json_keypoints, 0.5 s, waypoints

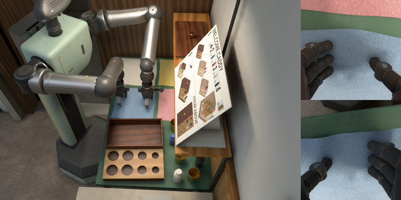R 300 105 818, -1 2 -100, -36 93 2, 55, tips 0 -39 145, 23 33 147, 0 34 147, -23 34 147. L 453 164 818, 0 1 -100, 39 -92 -1, 55, tips 0 38 145, 23 -35 147, 0 -34 147, -23 -35 147. Base. Camera 908 -696 2065, -28 55 -78, 89 45 0
{"right": {"points": [301.7, 102.5, 938.1, 314.1, 69.9, 817.3, 286.8, 139.7, 819.0], "thumb": [0.0, -38.6, 145.0], "index": [23.0, 33.1, 146.9], "middle": [0.0, 34.1, 147.2], "ring": [-23.0, 34.2, 147.1]}, "left": {"points": [453.8, 162.6, 938.3, 467.8, 129.2, 818.0, 439.1, 197.9, 818.7], "thumb": [0.0, 37.9, 145.1], "index": [23.0, -35.3, 146.7], "middle": [0.0, -34.3, 146.8], "ring": [-23.0, -35.0, 146.8]}, "base": [0.0, 0.0, 0.000]}

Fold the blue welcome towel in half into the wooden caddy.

{"right": {"points": [301.7, 101.7, 935.7, 309.9, 79.5, 815.1, 290.7, 128.5, 816.3], "thumb": [0.0, -33.2, 145.1], "index": [23.0, 23.4, 146.0], "middle": [0.0, 24.3, 146.3], "ring": [-23.0, 26.5, 146.3]}, "left": {"points": [453.9, 163.4, 935.5, 463.5, 140.2, 815.3, 443.4, 188.2, 815.7], "thumb": [0.0, 35.6, 145.3], "index": [23.0, -29.1, 146.8], "middle": [0.0, -26.9, 146.9], "ring": [-23.0, -26.7, 146.9]}, "base": [0.0, -0.1, 0.000]}
